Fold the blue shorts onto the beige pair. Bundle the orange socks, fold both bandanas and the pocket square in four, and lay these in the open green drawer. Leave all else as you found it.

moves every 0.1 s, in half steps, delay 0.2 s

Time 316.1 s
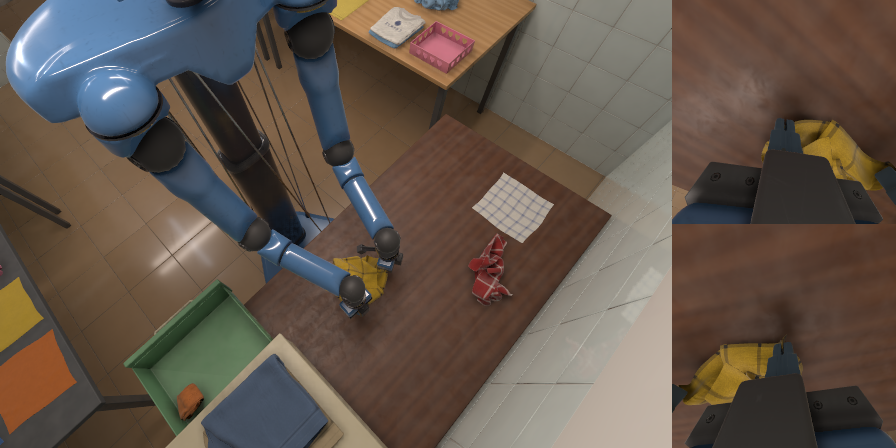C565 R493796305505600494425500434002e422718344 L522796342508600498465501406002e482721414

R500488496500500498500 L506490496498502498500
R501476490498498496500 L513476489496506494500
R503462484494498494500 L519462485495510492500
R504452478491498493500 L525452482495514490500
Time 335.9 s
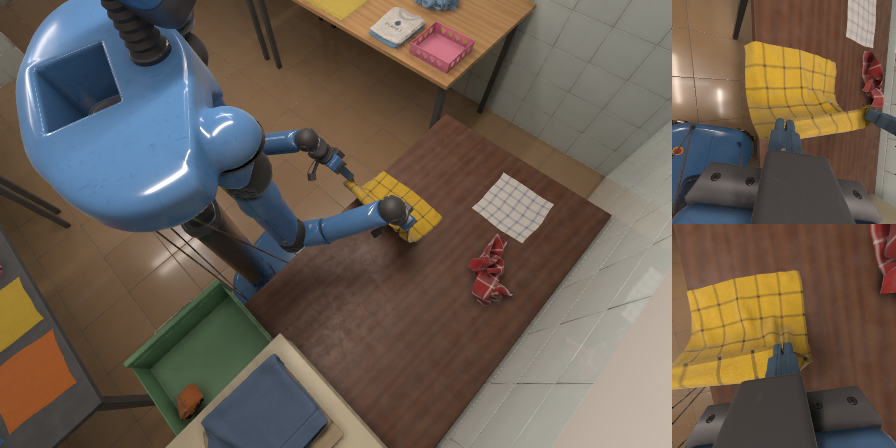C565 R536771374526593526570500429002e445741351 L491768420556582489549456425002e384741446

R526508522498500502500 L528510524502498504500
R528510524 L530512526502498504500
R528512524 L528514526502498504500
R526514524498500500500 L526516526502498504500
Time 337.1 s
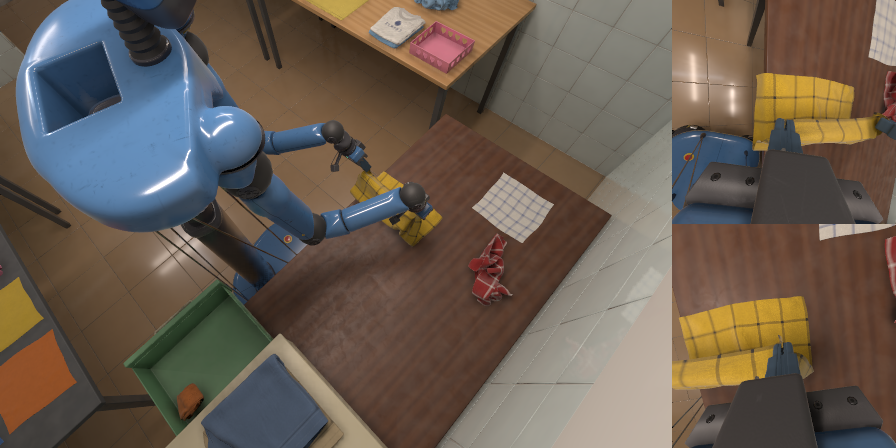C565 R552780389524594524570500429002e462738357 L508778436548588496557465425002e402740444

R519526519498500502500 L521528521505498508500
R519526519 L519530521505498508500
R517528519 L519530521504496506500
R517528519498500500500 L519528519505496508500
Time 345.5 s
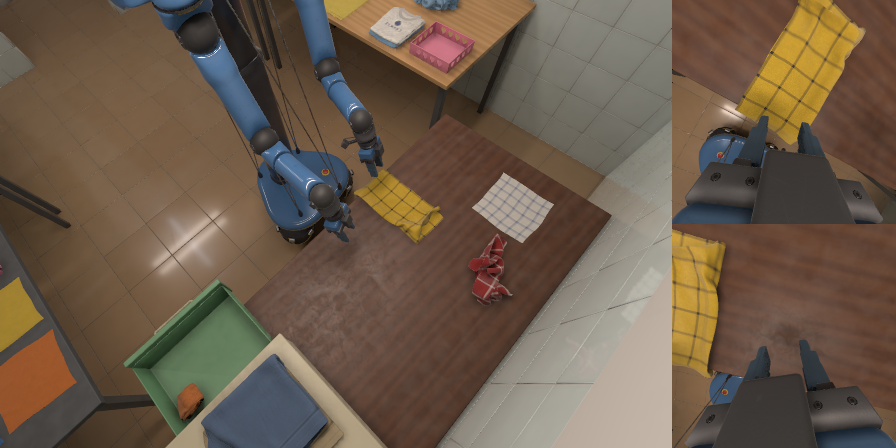C565 R484777368528595487458500409043e418730438 L515777431524595477456490411043e474733519

B501523473
B500518480
B500511487
B500505494
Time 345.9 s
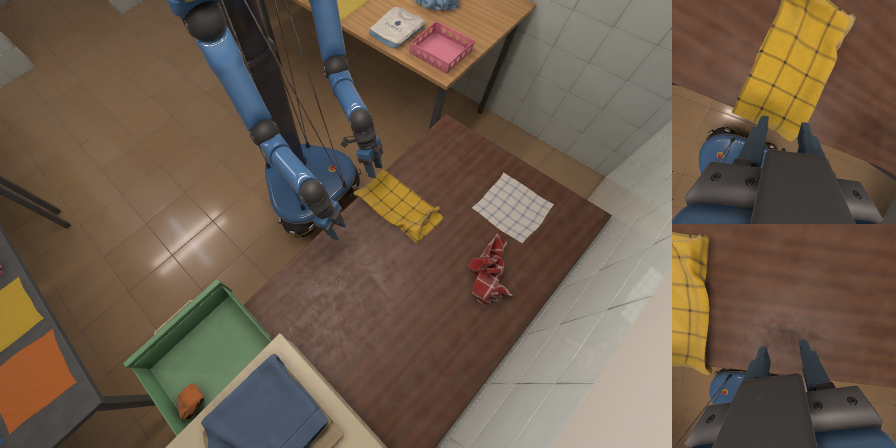C565 R478777370527595485451500413043e418730445 L514777430521595475449490415043e480733521

hold
hold
hold
hold
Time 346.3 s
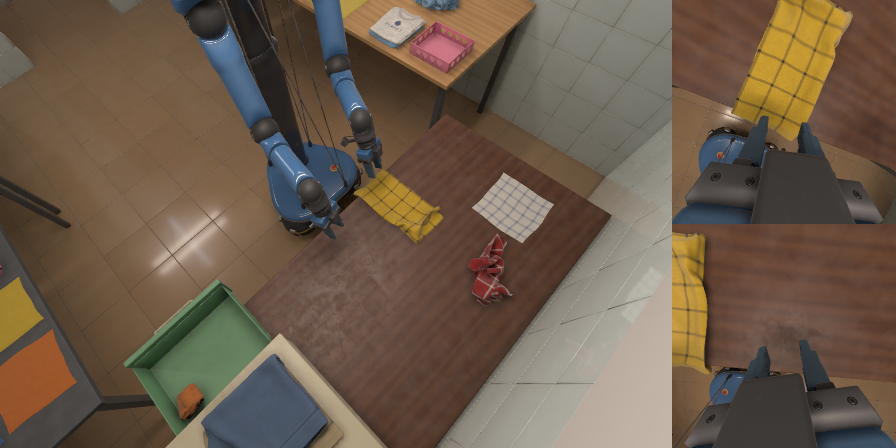C565 R476777370526595485450500414043e418730446 L513777430521595475448490415043e481733521

hold
R503498514496496500526 L501498510500506496526
R506498526490492499500 L501500516501514490500
R509500541486488499500 L502500526503522484500
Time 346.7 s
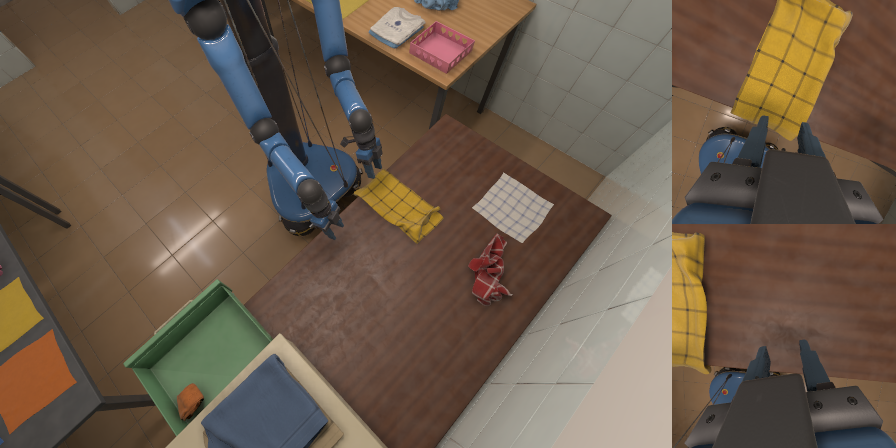C565 R477777371527595484451499413043e418730447 L514777431522594475446490416043e481733522

R510500551482484499500 L504500532503526480500
R510500555480482499500 L504502534503528480500
R512500555480480499500 L504502532505530480500
R512502551482482499500 L504504530505530480500
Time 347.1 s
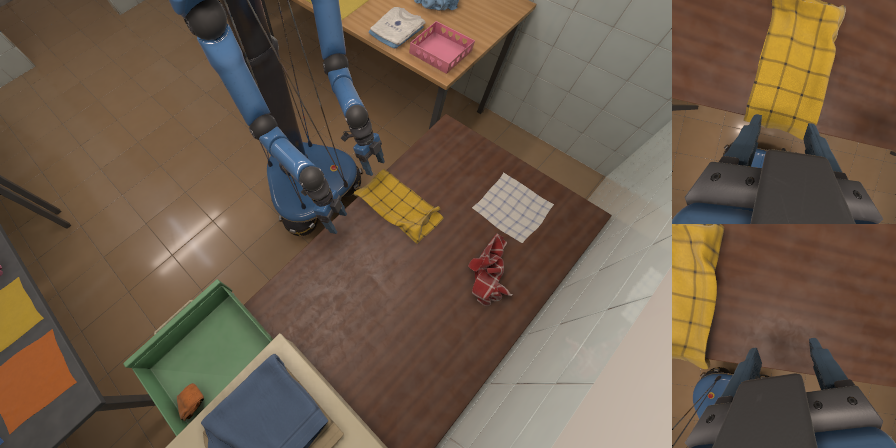C565 R479777381529592475461488409069e413735458 L514778437530591472431500428069e478736530

R509504549482482499500 L504506530502528478500
R509504549480482499500 L502508528502528478500
R509504549480482497500 L500506526505530480500
R509504547482482497500 L500506526505530480500
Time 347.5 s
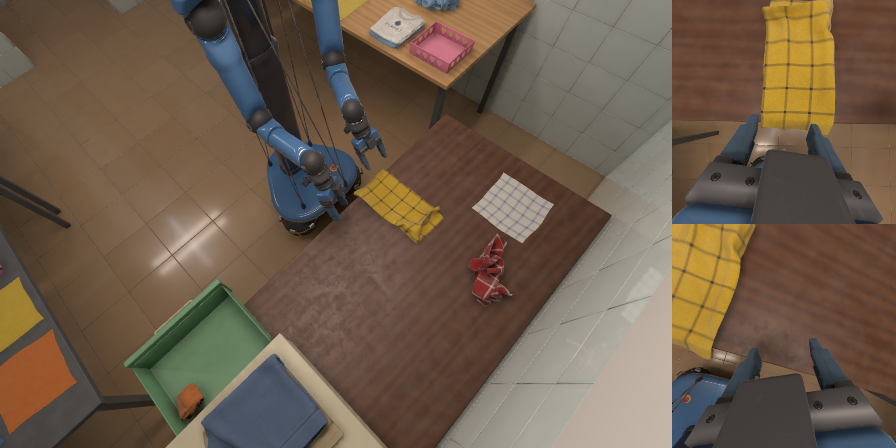C565 R481778392534588466474474407069e407739470 L515779443537587467418515445069e476739540

R509504545482482499500 L500508524502528478500
R507504544480482499500 L500510522502528478500
R507504542480482499500 L499510518503530480500
R505504540480482499500 L497510516504530478500
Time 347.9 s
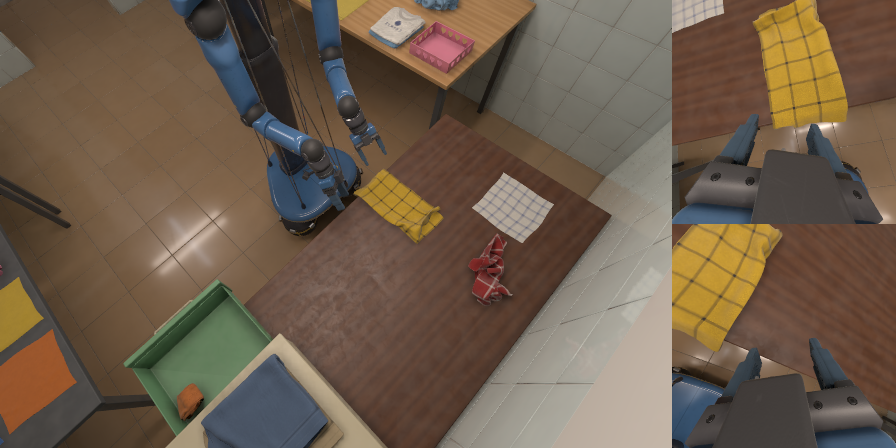C565 R483779403540582458486460409069e399741478 L515781449543581460411530465069e473741550

R505506540480482499500 L495510516504526478500
R505508538476484498500 L495510516502522474500
R502510534474484498500 L497510514502520470500
R502514534472486500500 L497514514504518468500
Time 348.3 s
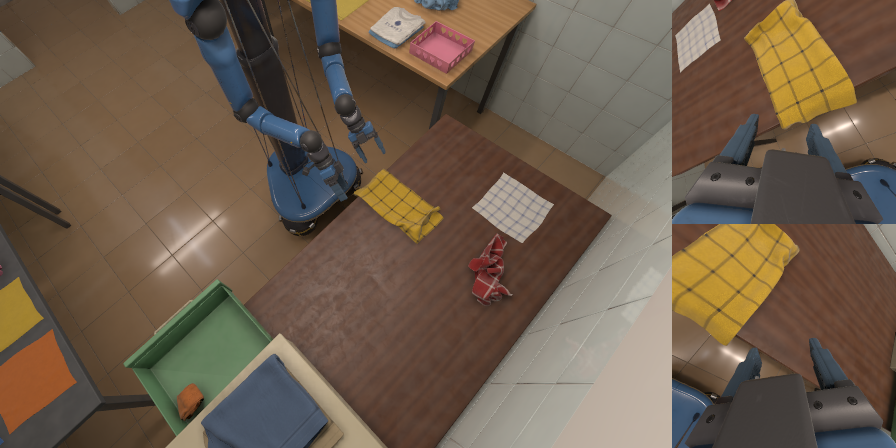C565 R484780411546574451497446416069e391741485 L514783452548574453413547484069e472741558

R502516532472486500500 L499516514504518468500
R502520532472484500500 L499518512502518470500
R502522532472486498500 L497520512502516470500
R502524532472486498500 L497522510502516468500
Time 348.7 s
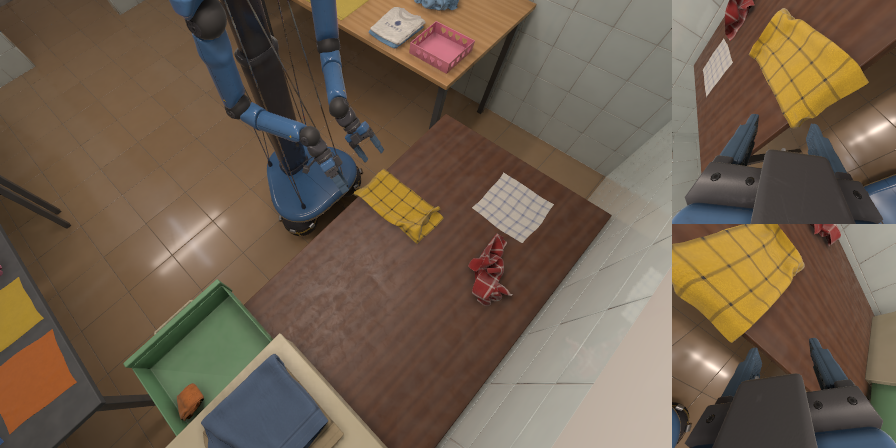C565 R485784418552562442507429430069e383740489 L514786455558562447425567497069e471741565

R502526530472486500500 L497524510502518468500
R502530528472486500500 L495524510502518468500
R502532528472484498500 L495526510504518470500
R500534528472484500500 L497528508504518470500
